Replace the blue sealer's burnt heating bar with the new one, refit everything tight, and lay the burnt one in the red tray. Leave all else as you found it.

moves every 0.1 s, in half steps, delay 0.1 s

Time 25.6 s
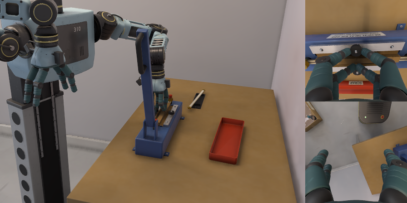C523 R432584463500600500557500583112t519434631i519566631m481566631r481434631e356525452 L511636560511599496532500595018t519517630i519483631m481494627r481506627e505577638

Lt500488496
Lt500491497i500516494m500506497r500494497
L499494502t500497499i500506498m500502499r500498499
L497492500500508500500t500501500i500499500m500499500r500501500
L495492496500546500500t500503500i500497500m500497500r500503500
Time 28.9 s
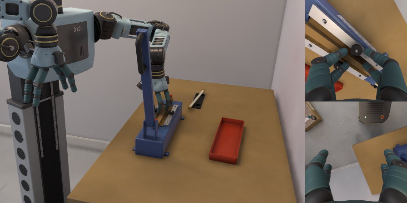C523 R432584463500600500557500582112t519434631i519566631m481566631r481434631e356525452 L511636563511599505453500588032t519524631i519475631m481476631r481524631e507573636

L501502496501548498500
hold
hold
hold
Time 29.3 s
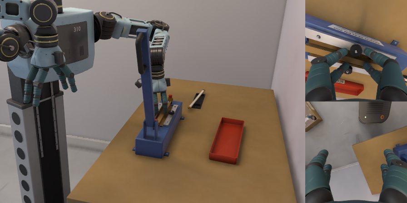C523 R432584463500600500557500582112t519434631i519566631m481566631r481434631e356525452 L511636561512599501493500600032t519524631i519475631m481476631r481524631e507573637

Lt500495500i500505500m500505500r500495500
Li500509500
L498500499t500495500i500504501r500495500
Lt500496500i500504500m500505500r500495500
L497500500499500502500t500494498i500508497m500509497r500491497
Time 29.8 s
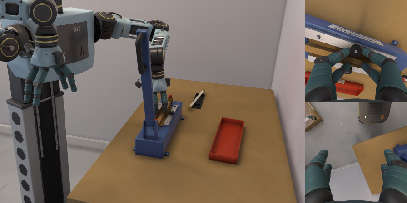C523 R432584463500600500557500582112t519434631i519566631m481566631r481434631e356525452 L511636561512599501493500600023t519519631i519480631m481480631r481519631e507573637

L498500503499492502500t500483493i500525489m500524489r500476489
L497500508500452500500t500474486i500537478m500534478r500466478
L495498514500408500500t500478489i500533481m500524485r500476485e505498494
L491498516498376499500t500480491i500530485m500517491r500483491
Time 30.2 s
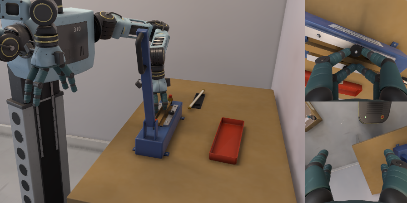C523 R432584463500600500557500583112t519434631i519566631m481566631r481434631e356525452 L511636562512599502484500599018t519516630i519483630m481495626r481505626e507573637

L487496515498364499500t500481492i500529486m500515492r500485492
L483498513500362500500m500516492
L483498510500362500500i500528486m500515492r500485492
L481498506500362500500t500482493i500526487m500513493r500487493
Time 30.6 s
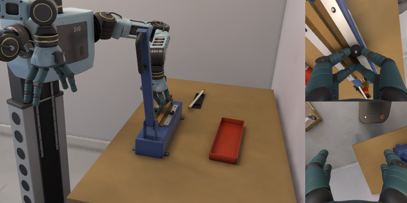C523 R432584463500600500557500583112t519434631i519566631m481566631r481434631e356525452 L509636565508599509420501559018t519516630i519483630m481495626r481505626e508573636

L479498502500360500500t500483494i500524489m500512494r500488494
L480498497500360500500t500484494i500523490m500510495r500490495
L479498495500360500500t500485495i500521491m500509496r500491496
L483498490500360500500t500486495i500520492m500507497r500492497e499500502
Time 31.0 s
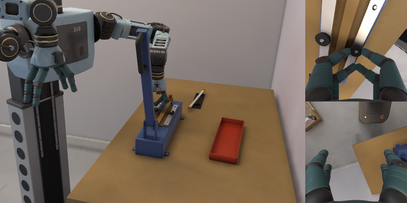C523 R432584463500600500557500582112t519434631i519566631m481566631r481434631e356525452 L505636565498599512402500480018t518517631i519483631m481494627r481506627e508575635

L485498487500360500500t500487495i500519492m500506497r500494497e499494509
L489498485500360500500t500488496i500517494m500505498r500495498e497494510
L492498484498360499500t500490496i500516494m500504498r500497498e493502510
L496498482498360499500t500490497i500515495m500503499r500497499e492502514
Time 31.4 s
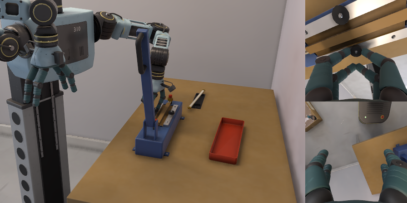C523 R432584463500600500557500582112t519434631i519566631m481566631r481434631e356525452 L502636563490599507450501413018t518517631i519482631m481494627r481506627e507575636

L499498482498360499500t501491497i500514495m500502499r500498499e493498512
L504498481499362502500r500498499
L507498483499362502500i500513495m500501499r500499499
L512498487500360500500t500492497
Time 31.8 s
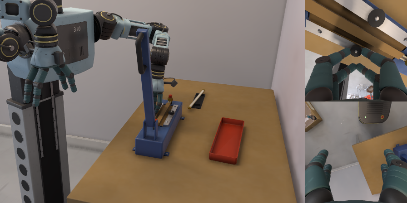C523 R432584463500600500557500582112t519434631i519566631m481566631r481434631e356525452 L502636559488599497532501405019t519517631i519482631m481493627r481507628e506575638

L515498489500360500500i500512496r500499500
L518498493500360500500i500513495r500498499
L518498496500362500500t500491497i500515494m500503499r500497499
L517498500500362500500r500496498
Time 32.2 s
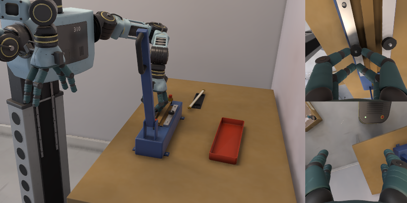C523 R432584463500600500557500582112t519434631i519566631m481566631r481434631e356525452 L505636557495599489592501462019t519517631i519482631m481493627r481507628e505575639

L518498503500362500500t500490497i500516494
L517498507500360500500
L516498512501360498500
L514498515501360498500t500491497i500514495m500502499r500498499e504506491
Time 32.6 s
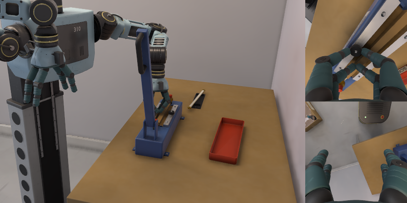C523 R432584463500600500557500582112t519434631i519566631m481566631r481434631e356525452 L508636557504599489590501543019t519517631i519482631m481493627r481507627e505576639

L510498517500368500500e504502491
L505494514498408499500t500492498i500513496m500501500r500499500
L502492507i500512496
L499492502500486500500t500493498m500501500r500499500
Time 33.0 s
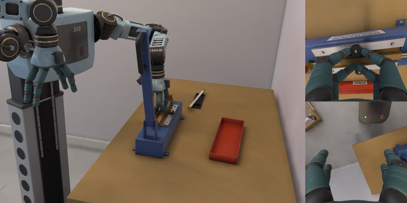C523 R432584463500600500557500583112t519434631i519566631m481566631r481434631e356525452 L511636559511599495540500592019t518517631i519482631m481493627r481507627e505577638

Li500511496m500499500r500501500
Lt500495498i500508497m500497501r500503501
L497494500500500500500t500496499i500506498m500495502r500505502
Lt500497499m500495502r500505502
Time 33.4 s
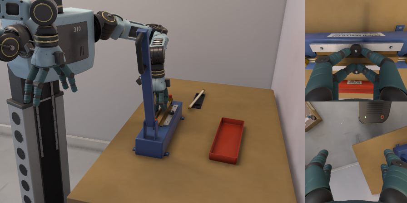C523 R432584463500600500557500583112t519434631i519566631m481566631r481434631e356525452 L511636560511599496529500596020t519517632i519481631m481492628r481508628e505577638

L497498500t500496499i500507498m500497501r500502501
Lt500495498m500499500
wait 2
L497498500
hold
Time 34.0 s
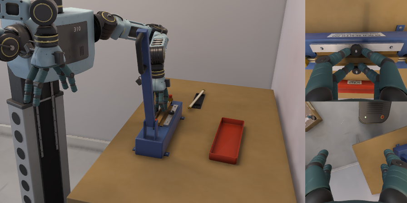C523 R432584463500600500557500582112t519434631i519566631m481566631r481434631e356525452 L511636560512599496529500596021t519518631i519481631m481488629r481512629e505577638

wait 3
Lt500498499i500503499
L499496502t500501500i500499500
L499494502t500502500i500497500m500497500r500503500
Lt500504500i500496500m500495500r500505500
Lt500506500i500494500m500492501r500509501
Lt500504500i500497500m500492501r500509501
Lm500493501r500507501
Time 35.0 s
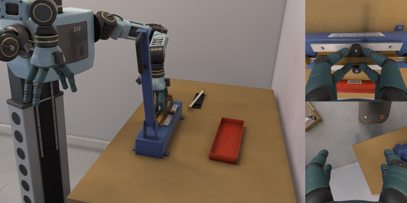C523 R432584463500600500557500582112t519434631i519566631m481566631r481434631e356525452 L511635560511599496529500596029t519523632i519477631m481484630r481516630e505577638

hold
L497500498500530500500m500497501
L493500492500574500500
L489500487500614500500
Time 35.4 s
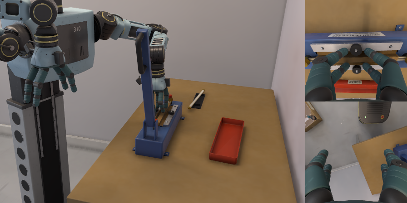C523 R432584463500600500557500582112t519434631i519566631m481566631r481434631e356525452 L511635560511599496532500595032t519524632i519476631m481477631r481523631e505577638

L485498487500632500500r500501500
L483498490500638500500
L480498493498638499500
L480500497498638499500
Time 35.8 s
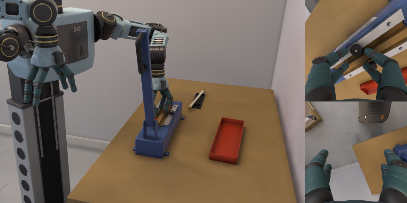C523 R432584463500600500557500582112t519434631i519566631m481566631r481434631e356525452 L509635557505599490587500549032t519524632i519476631m481476631r481523631e505576639

L479500502500638500500
L480500507500640500500e504492498
L480498510500640500500
L483498513500640500500
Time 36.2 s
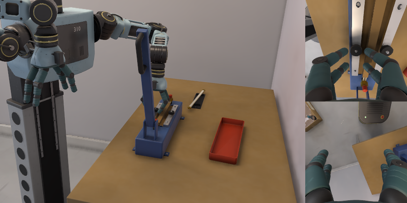C523 R432584463500600500557500582112t519434631i519566631m481566631r481434631e356525452 L505635557495599489594501467032t519524632i519476631m481476631r481524631e505575639

L487498515500638500500
L490500517500638500500
L491500519500640500500
L496500519500640500500
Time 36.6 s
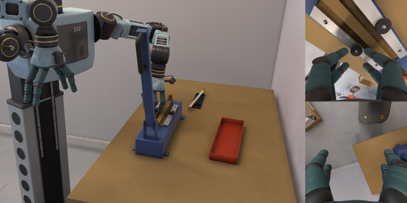C523 R432584463500600500557500582112t519434631i519566631m481566631r481434631e356525452 L502635559488599496538501408032t519524632i519476631m481476631r481524631e506575638

L500498520500640500500
L506498519500638500500
L509498519500638500500e507492490
L513500517500638500500
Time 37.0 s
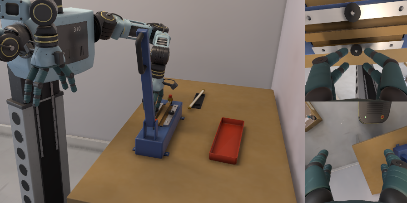C523 R432584463500600500557500582112t519434631i519566631m481566631r481434631e356525452 L502635563489599506456500410032t519524632i519476631m481476631r481524631e507575636

L515500513500638500500
L517500507500640500500
L518498503500640500500
L517498500500640500500
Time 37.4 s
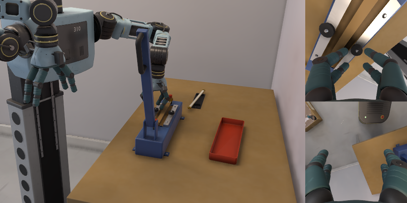C523 R432584463500600500557500582112t519434631i519566631m481566631r481434631e356525452 L505635565497599512404500473032t519524632i519476631m481476631r481524631e508574635

L517498497500638500500
L518500493500638500500
L515500489500638500500
L511502485500638500500
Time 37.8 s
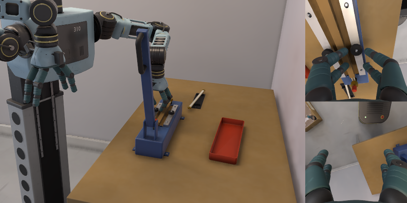C523 R432584463500600500557500582112t519434631i519566631m481566631r481434631e356525452 L509635565507599510416500555032t519524632i519476631m481476631r481524631e508573635

L507504483500638500500
L503504485498610499500
L500502493498566499500
hold
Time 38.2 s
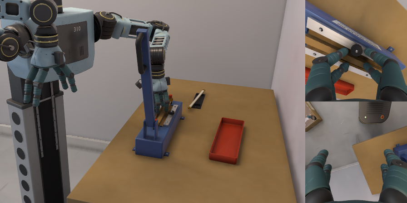C523 R432584463500600500557500582112t519434631i519566631m481566631r481434631e356525452 L511636562512599502481500598032t519524632i519476631m481476631r481524631e507573637

L499500502
hold
Lt500498500i500502500m500501500
Lt500494500i500506500m500505500r500496501
L499502502
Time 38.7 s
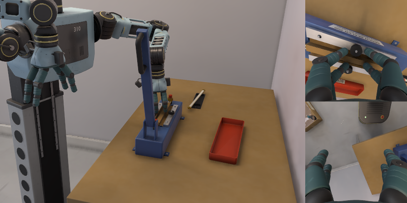C523 R432584463500600500557500582112t519434631i519566631m481566631r481434631e356525452 L511636561512599500493501600032t519524632i519476631m481476631r481524631e507573637

Lt500494500i500506500m500505500r500496500
Lt500499500i500504500m500505500r500494500
Lt500489495i500517493m500515494r500484494
Lt500480490i500529485m500527486r500473486
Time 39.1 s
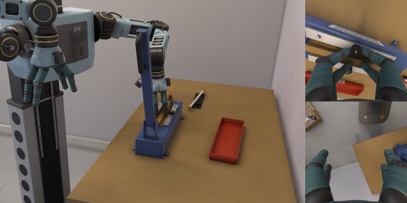C523 R432584463500600500557500582112t519434631i519566631m481566631r481434631e356525452 L511636561512599500492501600022t519519632i519481632m481482631r481519631e507573637

L496500505502470501500t500479490i500531483m500526485r500474485e505496494
L495498511502424501500t500482492i500527486m500513492r500487492
L491498516500386500500t500484493i500526487m500511494r500489494
L488498516501368498500i500525488m500510495r500490495
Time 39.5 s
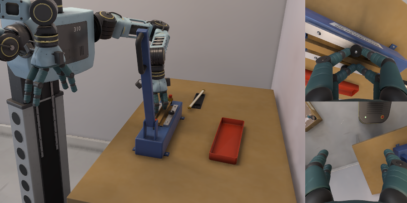C523 R432584463500600500557500582112t519434631i519566631m481566631r481434631e356525452 L511636562511599503475500597018t518517630i519483631m481495626r481506626e507572637

L485498514500362500500t500484494
L482498511500360500500
L481498509500360500500
L479498505500362500500
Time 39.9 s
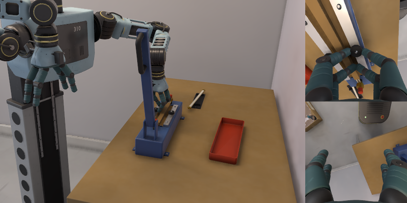C523 R432584463500600500556500583112t519434631i519566631m481566631r481434631e356525452 L509636565506599510413500548018t518517630i519483631m481495626r481506626e507574635

L480498500500362500500
L481498496500362500500t500484494i500523489m500509496r500491496e500500500
L481498491500360500500
L484498488500360500500
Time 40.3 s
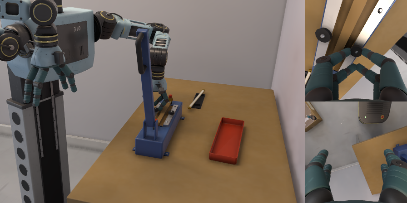C523 R432584463500600500557500582112t519434631i519566631m481566631r481434631e356525452 L505636565496599511405500467018t518517630i519483631m481495626r481506626e507575635

L488498486500360500500t501485494
L490498483500360500500i500522490m500508496r500492496
L494498481498360499500t501486495i500521490m500507496
L499498482498360499500r500493496
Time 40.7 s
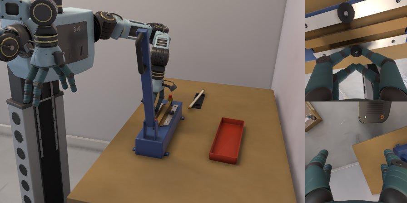C523 R432584463500600500557500582112t519434631i519566631m481566631r481434631e356525452 L502636563489599505462500407018t518517630i519483631m481495626r481506627e507575636

L503498482498360499500
L507498483500360500500
L512498484500360500500e497494508
L514498488500362500500
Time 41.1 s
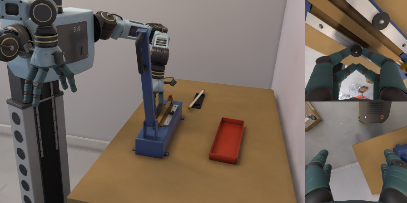C523 R432584463500600500557500582112t519434631i519566631m481566631r481434631e356525452 L502636559489599495544500410018t519517631i519483631m481494626r481506626e505576638

L517498490498362499500
L519498494498362499500
L520500500500360500500
L519500504500360500500
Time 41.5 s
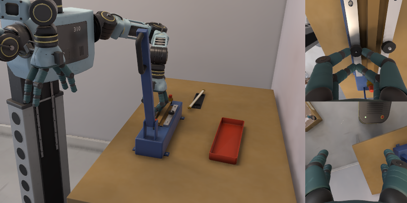C523 R432584463500600500557500582112t519434631i519566631m481566631r481434631e356525452 L505636557497599488596500473018t519517630i519483631m481495626r481506626e505575639

L517500507500360500500
L517498510500362500500
L514498515500362500500e503504492
L511498518500362500500e504504491
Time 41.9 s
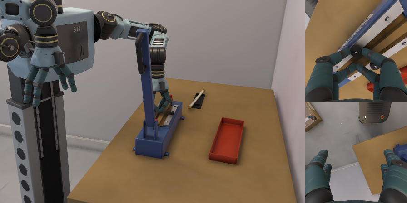C523 R432584463500600500557500582112t519434631i519566631m481566631r481434631e356525452 L509636557506599490584500555018t519517630i519483631m481495626r481506626e504577639

L507496515500390500500
L503494510500436500500
hold
L499494502
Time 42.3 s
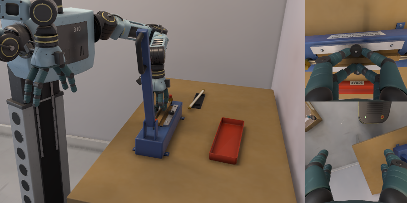C523 R432584463500600500557500583112t519434631i519566631m481566631r481434631e356525452 L511636560511599496531500595018t519517630i519483631m481495626r481506626e505577638

hold
hold
hold
L499496502t500488495i500520491m500506497r500494497
L499494502t500488496i500519492m500504498r500495498
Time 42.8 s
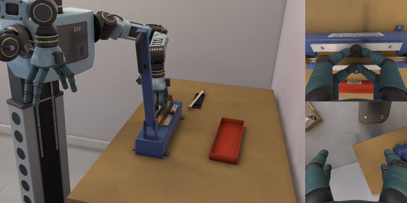C523 R432584463500600500557500582112t519434631i519566631m481566631r481434631e356525452 L511635560511599497529500596018t519517630i519483631m481495626r481506626e505577638

L499490502t500489496i500518492r500496498
L499488502i500518493m500503499
L497486500t500490497i500517493r500497499
L497486500m500503499
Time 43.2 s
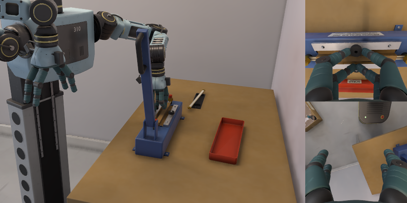C523 R432584463500600500557500582112t519434631i519566631m481566631r481434631e356525452 L511634560511599497529500596018t519517630i519483631m481494626r481507627e505577638

L497486500
L499484502m500503499
L499482502
L502478501500502500500i500516494
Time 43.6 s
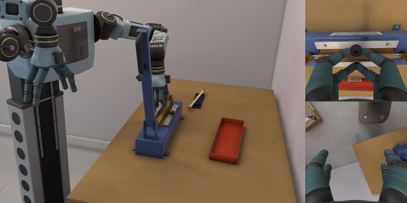C523 R432584463500600500557500582112t519434631i519566631m481566631r481434631e356525452 L511631560511599496529500596019t519518631i519483631m481494627r481507627e505576638

L516472495500524500500r500497499
L537468487501552498500
L564470480500584500500
L585476475498606499500
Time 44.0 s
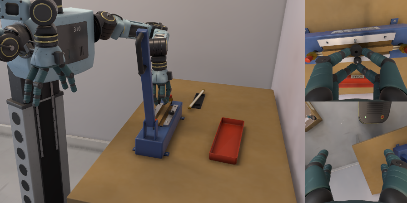C523 R432584463500600500557500582112t519434631i519566631m481566631r481434631e356525452 L514627559511599495541500591019t519518631i519483631m481494627r481507627e506575638

L598488475498622499500
L599504476498628499500
L594528480500628497500
L582554483500622497500
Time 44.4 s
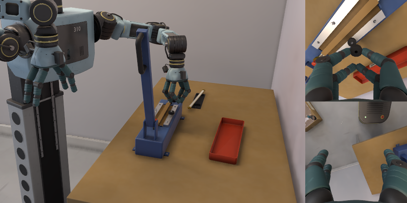C523 R432584463500600500557500582112t519434631i519566631m481566631r481434631e356525452 L529624554504599489590501544019t519518631i519483631m481494627r481507627e508575634

L560584489500600497500
L539606494500572497500
L520616500500542497500e499530477
L509612501
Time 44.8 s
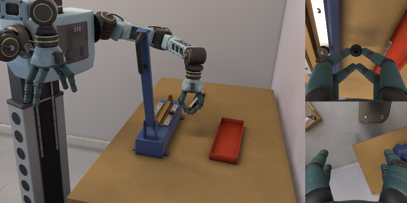C523 R432584463500600500557500582112t519434631i519566631m481566631r481434631e356525452 L542637552497599488599501483019t519518631i519483631m481494627r481507627e510579627

L500588503
L496560502
L496532502
hold
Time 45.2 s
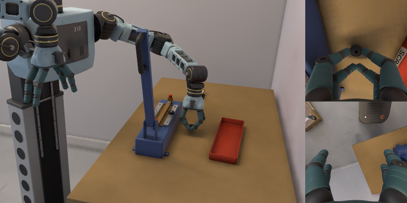C523 R432584463500600500557500583112t519434631i519566631m481566631r481434631e356525452 L543653552496599489597501474019t519518631i519483631m481494627r481507627e510584625

hold
hold
hold
L499500502
L499504502
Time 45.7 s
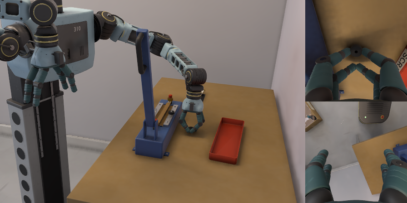C523 R432584463500600500557500582112t519434631i519566631m481566631r481434631e356525452 L543655552497599489597500475019t519518631i519483631m481494627r481507627e509584625

L499506502
L497508500
L497508500
L499508502
